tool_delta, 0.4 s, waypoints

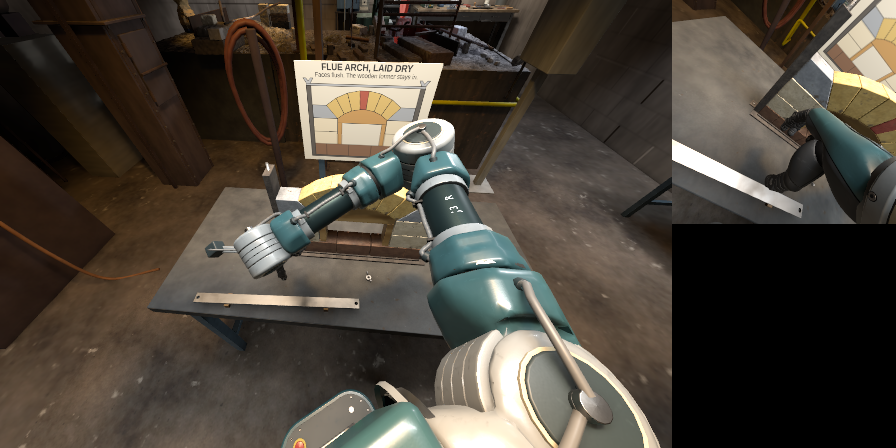R -129 505 319, 2 100 0, 4 0 100, 74, tips 15 2 124, 24 92 126, 7 91 125, -10 41 66, -21 39 59. Base. Camera 681, 0 75 66, 100 0 0

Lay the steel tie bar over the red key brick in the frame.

R550453617500503499501t500500500i500500500m500500500r500500500l500500500 B500500500
